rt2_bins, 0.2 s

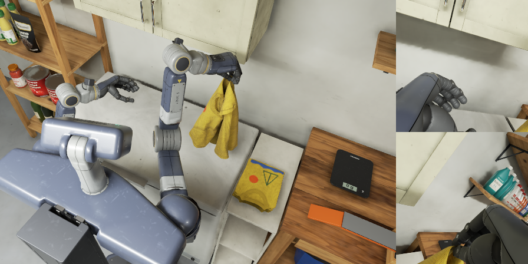R 547 -155 541, 35 -29 -89, 68 -57 45, 0, tips 15 42 125, 22 52 126, 2 47 125, -13 47 121, -27 49 109. L 467 195 365, 33 -78 -53, -94 -26 -21, 41, tips 15 -19 124, 21 -75 125, 4 -75 125, -13 -76 121, -28 -78 109. Base. Camera -224 -374 1211, 59 24 -77, 44 -90 5

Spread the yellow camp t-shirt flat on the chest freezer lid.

0 115 126 129 128 126 117 255 128 128 128 128 128 128 128 128 128 128 128 128 128 128 128 123 140 121 152 119 121 147 128 128 128 128 128 128 128 128 128 128 128 128 128 128 128 128 128 128
